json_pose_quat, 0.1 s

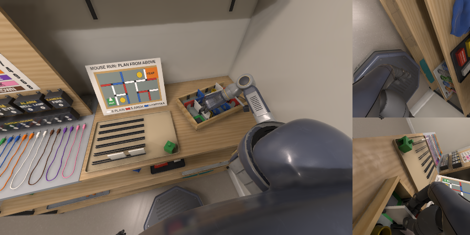R 432 -377 954, 40 2 -92, -1 100 2, 3, tips 15 36 125, 24 54 126, 7 55 125, -10 40 64, -22 39 57. L 98 250 686, 6 -99 -14, -40 -15 90, 96, tips 15 12 123, 21 -106 124, 4 -106 125, -13 -107 122, -28 -104 102. Base. Head -25 52. Camera 99 -33 1466, 55 -26 -79, -42 -91 0
{"right": {"position": [0.432, -0.377, 0.954], "rotation": [0.204, -0.004, 0.979, 0.011], "gripper": 0.003, "thumb": [0.015, 0.036, 0.125], "index": [0.024, 0.054, 0.126], "middle": [0.007, 0.055, 0.125], "ring": [-0.010, 0.040, 0.064], "little": [-0.022, 0.039, 0.057]}, "left": {"position": [0.098, 0.250, 0.686], "rotation": [0.636, 0.743, -0.134, 0.159], "gripper": 0.096, "thumb": [0.015, 0.012, 0.123], "index": [0.021, -0.106, 0.124], "middle": [0.004, -0.106, 0.125], "ring": [-0.013, -0.107, 0.122], "little": [-0.028, -0.104, 0.102]}, "base": [0.000, 0.000, 0.000], "head": [-0.435, 0.913]}

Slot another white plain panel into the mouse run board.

{"right": {"position": [0.430, -0.378, 0.942], "rotation": [0.210, -0.004, 0.978, 0.011], "gripper": 0.000, "thumb": [0.016, 0.040, 0.124], "index": [0.024, 0.052, 0.125], "middle": [0.006, 0.054, 0.125], "little": [-0.021, 0.039, 0.057]}, "left": {"rotation": [0.637, 0.742, -0.134, 0.159]}}
